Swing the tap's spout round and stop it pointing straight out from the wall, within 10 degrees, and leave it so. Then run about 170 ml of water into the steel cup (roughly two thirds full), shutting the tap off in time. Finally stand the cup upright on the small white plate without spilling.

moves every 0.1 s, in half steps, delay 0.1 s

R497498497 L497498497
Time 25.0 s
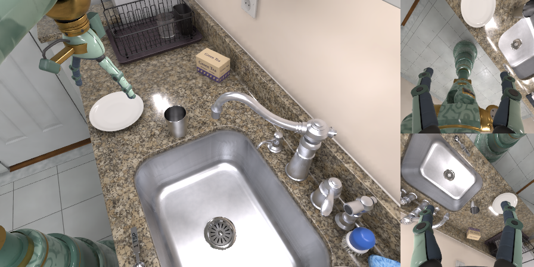C553 R455566325500600501407500536083t500451596i500549597e431537267 L383559376500600500593500464083t500550596i500451597e326531351

R497502497 L497504497e501510508
R496514499e496510505 L496514499e497528523
R496528499e492520507 L494528501e497550533
R497540500e492532507 L494540501e498562534
R497550500e496540505 L497550500e497566533
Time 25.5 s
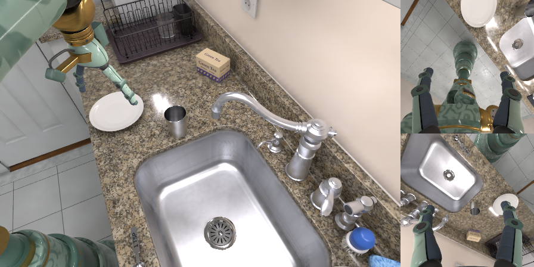C553 R455571325500600501407500536083t500450596i500549597e430539268 L383564376500600500593500464083t500550596i500451597e325536355

R497552497e497540503 L497554497e499564530
R497544497e497540503 L497546497e500560523
R497540497e498540506 L497540497e503556518
R496538499e498538506 L497540497e505554517
R496538499e498538506 L497540497e503554515
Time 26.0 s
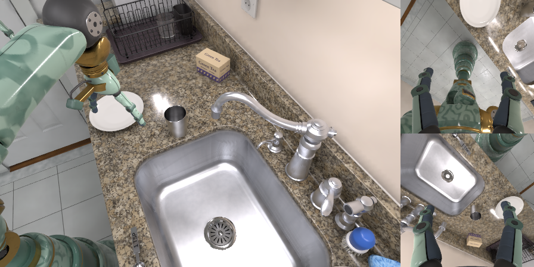C553 R455584325500600501407500536083t500450596i500549597e429550268 L383577376500600500593500464083t500550596i500451597e324552362

R497540497e498540506 L496540499e505554517
R497540497e498540506 L496542499e505556517
R497540497e498540506 L497540497e505558517
R497540497e496540505 L497540497e506558518
R497534497e495538506 L495536496e507558516
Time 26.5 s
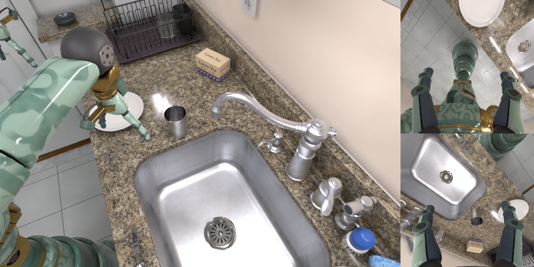C553 R455595325500600500407500536083t500450596i500549597e428561268 L383588376500600500594500465083t500550596i500451597e325567366

R494522498e494532508 L495524496e511550512
R495508496e495514506 Le511532509
hold
hold
hold
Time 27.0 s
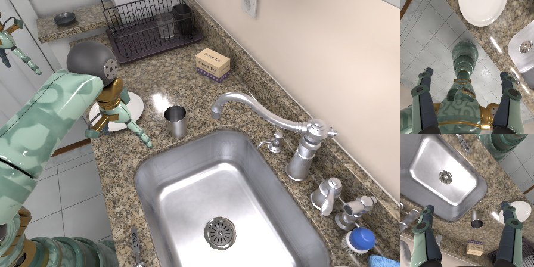C553 R454599325500600501407500536083t500450596i500549597e427567268 L383592376500600500593500464083t500550596i500451597e326577369

hold
R502504504500492497500e516510505 L499500494
R509508508497480495500e533522506 L503500490501500498500e503494493
R523516513496462489500e547534512 L511500480504502498500e504486485
R534522522495448481500e542530518 L515500471504504498500e506480479
R546528532490436471500 L521500461505504497500e512480476
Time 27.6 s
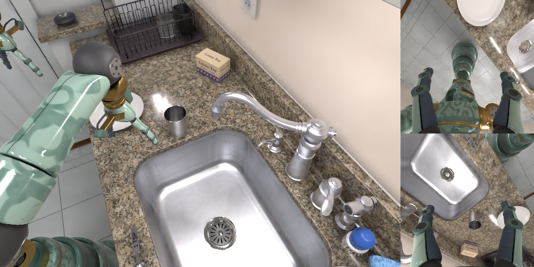C553 R457601327504600499402504521083t500450596i500549597e432571269 L384593374500600501593500464083t500550596i500451597e327575367

R557530541485426465500 L526502454507504495500e516484477
R562530547477424461500 L534502448508504493500
R564528551470428461500 L539502442508504493500
R556522552464430461500 L539502439506506492500
R546516555460430463500e514506560 L537502438506506492500
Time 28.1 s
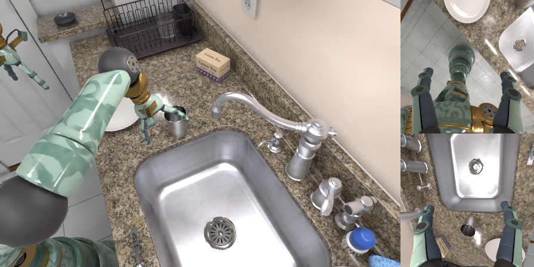C553 R474609338537593495415531457083t500450596i500549597e438574280 L393593362505600507592499460083t500550596i500451597e331571361

R533510555455430467500e512508558 L537502438506506489500
R527508553453432470500e513514554 L539502439506506489500
R530508549450434473500e508516550 L539502439505506491500
R540512540449438477500e515524543 L538502440503506490500
R562516522460456483500e521530532 L537502445502506488500
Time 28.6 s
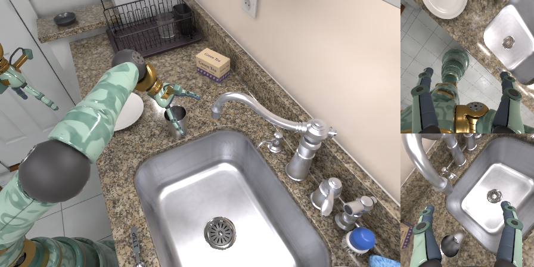C553 R485612352567574493469519407083t500450596i500549597e441576294 L405594346513598512589493455083t500550596i500451597e339568353

R578516501476474488500e523532519 L532502451500506490500
R566510476489486494500 L525502459501504493500
R539502452497492497500 L518500468501502493500
R514496434501490498500 L508498478501502496500
R500496426500488500500 L503500487500502497500
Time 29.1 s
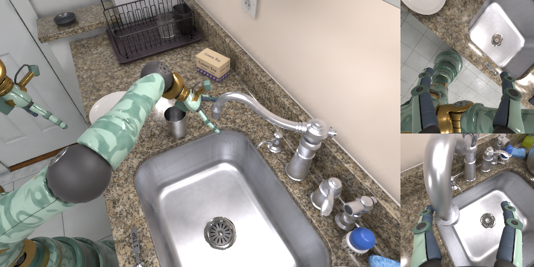C553 R501615351575566495494500400083t500450596i500549597e446582293 L413595334522597512586487451083t500550596i500451597e345568347

R496498428500486500500 L501500493
R500500433500486500500
R502500440500488500500
R504498444500488500500
R505498445500488500500t500501501
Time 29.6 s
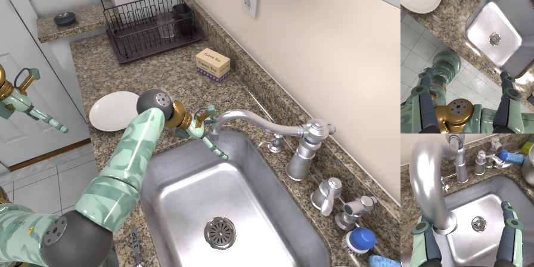C553 R502615333575566505506500400083t500450596i500549597e449591272 L414595333523597512586486451083t500550596i500451597e346568347

R508498445500488500500
R514496442500486500500t500502501
R517496437500486500500
R520498439500488500500
R519498448500490500500t500501500
